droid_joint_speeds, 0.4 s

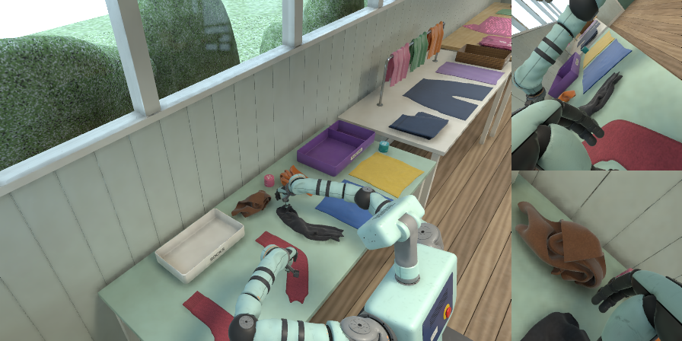R joints 88 45 -64 50 74 -69 65, 766 -278 66, 5 -1 -100, 96 -26 5, 53, tips 13 7 105, 17 72 105, 3 72 105. L joints 97 66 -76 117 110 -46 8, 474 40 132, 4 -13 -99, -26 96 -14, 39, tips 13 -14 104, 18 -65 105, 4 -66 105. Torso joints 159. Base. Camera -84 792 1267, 55 -58 -59, -75 -66 -5

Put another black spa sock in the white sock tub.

[-0.14, 0.38, 0.07, 0.67, 0.10, -0.06, -0.03, 0.35, 0.000, 0.000, 0.000, 0.000, 0.000, 0.000, 0.000, 0.000, 0.000, 0.00, 0.00, 0.00, 0.00, 0.00, 0.00, 0.00, 0.50, 0.000, 0.000, 0.000, 0.000, 0.000, 0.000, 0.000, 0.000, 0.000, 0.000, 0.000, 0.000, 0.000]
